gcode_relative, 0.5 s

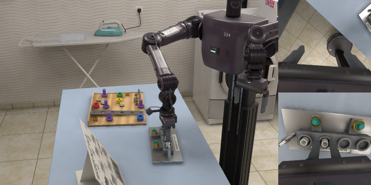R 495 -18 928, -1 0 -100, -50 -87 1, 26. L 401 346 1196, 0 0 -100, 0 -100 0, 110. Base. Camera 1603 1032 1861, -60 -68 -42, -74 67 -2

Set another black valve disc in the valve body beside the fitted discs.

T1 G91 G1 X-1.7 Y-17.3 Z15.5 A0.4 B-0.3 C0.0 S30.8
